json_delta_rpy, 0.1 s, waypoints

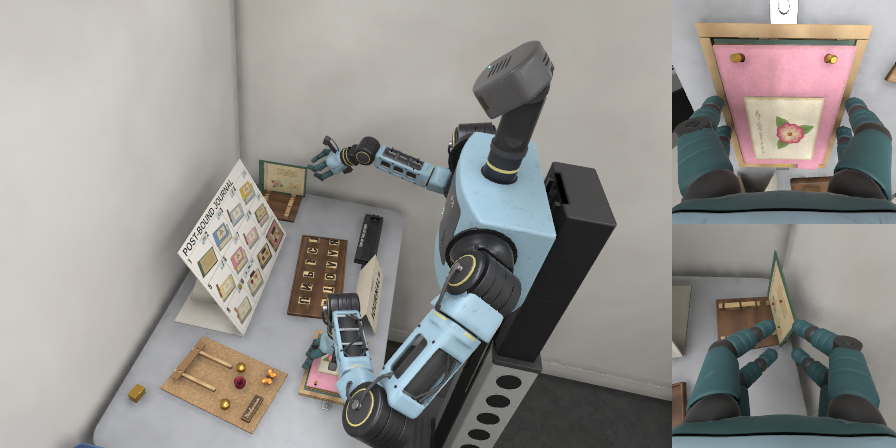R 501 -525 164, 75 -27 -61, -19 -96 21, 16, tips 19 -16 131, 19 16 131, -19 16 131, -19 -15 131. L 297 116 28, -1 -1 -100, 100 0 -1, 112, tips 18 71 128, 19 -70 129, -19 -70 129, -19 71 129. Base. Camera 254 830 1083, 9 -76 -64, -98 -19 9

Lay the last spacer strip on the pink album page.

{"right": {"position": {"x": 0.1, "y": 0.8, "z": -0.4}, "rotation": {"roll": 0.3, "pitch": 0.5, "yaw": 0.4}, "thumb": {"thumb_x": 0.0, "thumb_y": 0.4, "thumb_z": 0.0}, "index": {"index_x": 0.0, "index_y": -0.2, "index_z": -0.1}, "middle": {"middle_x": 0.0, "middle_y": 0.7, "middle_z": 0.0}, "ring": {"ring_x": 0.0, "ring_y": -0.3, "ring_z": 0.1}}, "left": {"position": {"x": 0.5, "y": -0.4, "z": 0.2}, "rotation": {"roll": 0.0, "pitch": -0.1, "yaw": 0.1}, "thumb": {"thumb_x": 0.0, "thumb_y": 2.5, "thumb_z": -1.4}, "index": {"index_x": 0.0, "index_y": -3.0, "index_z": -1.9}, "middle": {"middle_x": 0.0, "middle_y": -3.1, "middle_z": -1.9}, "ring": {"ring_x": 0.0, "ring_y": 2.9, "ring_z": -1.9}}, "base": {"forward": 0.9, "left": -0.6, "turn_left": 0.0}}
